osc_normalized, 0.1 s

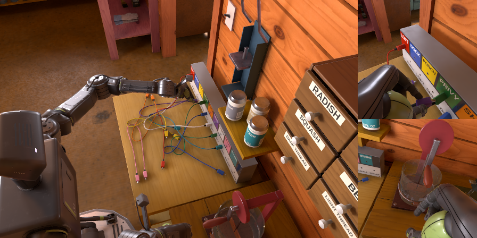R 399 -219 253, 9 37 -93, 97 -23 0, 12, tips 15 28 124, 15 66 125, 7 44 74, -10 40 66, -22 40 59. L 655 377 124, 53 -23 -82, -24 -96 12, 2, tips 15 -35 124, 16 -59 126, 7 -45 63, -10 -43 56, -22 -42 51. Base. Camera 318 -480 1125, 19 59 -78, 96 -29 1

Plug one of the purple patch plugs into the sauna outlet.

[0.000, 0.000, 0.000, 0.000, 0.000, 0.000, 0.74, 0.000, 0.000, 0.000, 0.000, 0.000, 0.000, 0.000, 0.000, 0.000, 0.000, 0.000, 0.000, 0.000, 0.000, 0.000, -0.014, -0.112, 0.039, -0.043, 0.020, 0.066, 1.00, 0.000, 0.000, 0.000, 0.000, 0.000, 0.000, 0.000, 0.000, 0.000, 0.000, 0.000, 0.000, 0.000, 0.000, 0.000, 0.000, 0.000, 0.000]
